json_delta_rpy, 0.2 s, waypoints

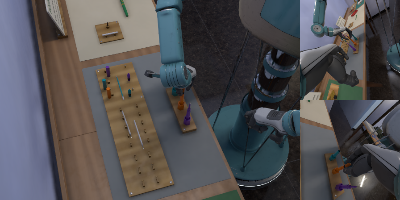R 378 -197 125, 0 0 -100, -100 -8 0, 16, tips 15 31 125, 21 63 125, 5 62 125. L 421 99 206, 0 0 -100, 0 100 0, 29, tips 16 -17 107, 16 -77 108, 6 -44 75. Base. Camera 1018 160 1097, -45 -35 -82, -62 79 0

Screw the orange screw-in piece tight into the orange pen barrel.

{"right": {"position": {"x": 0.0, "y": 0.8, "z": -0.6}, "rotation": {"roll": -0.2, "pitch": -0.1, "yaw": -0.3}, "grip": 0.06, "thumb": {"thumb_x": 0.0, "thumb_y": 6.0, "thumb_z": 0.0}, "index": {"index_x": 0.0, "index_y": -5.1, "index_z": 0.3}, "middle": {"middle_x": 0.0, "middle_y": -4.0, "middle_z": 1.0}}, "left": {"position": {"x": 0.2, "y": 0.7, "z": -1.0}, "thumb": {"thumb_x": -0.3, "thumb_y": 0.8, "thumb_z": -0.5}, "index": {"index_x": 0.2, "index_y": 0.2, "index_z": 0.0}, "middle": {"middle_x": 0.0, "middle_y": -0.3, "middle_z": -0.5}}, "base": {"forward": 0.0, "left": 0.2, "turn_left": 0.0}}
